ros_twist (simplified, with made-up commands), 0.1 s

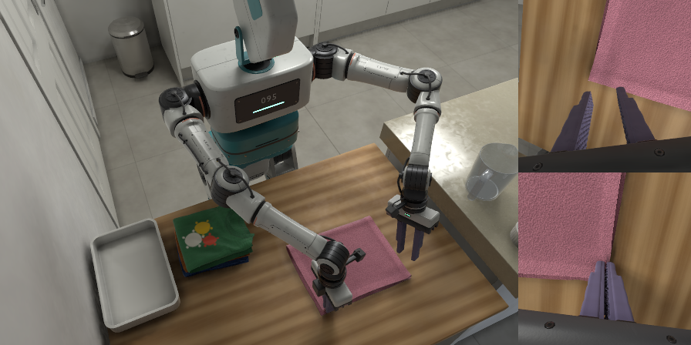R 637 -56 828, 8 3 -100, 100 -5 8, 3. L 611 220 872, 32 -5 -95, -91 -31 -29, 36. Base. Camera 951 -394 1952, -57 26 -78, 43 90 -2

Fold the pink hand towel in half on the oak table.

right_twist: {linear: {x: 0.020, y: -0.004, z: 0.005}, angular: {x: 0.00, y: 0.03, z: 0.00}}
right_gripper: {position: 0.026}
left_twist: {linear: {x: 0.000, y: 0.000, z: 0.000}, angular: {x: 0.00, y: 0.00, z: 0.00}}
left_gripper: {position: 0.036}
cmd_vel: {linear: {x: 0.000, y: 0.000}, angular: {z: 0.00}}
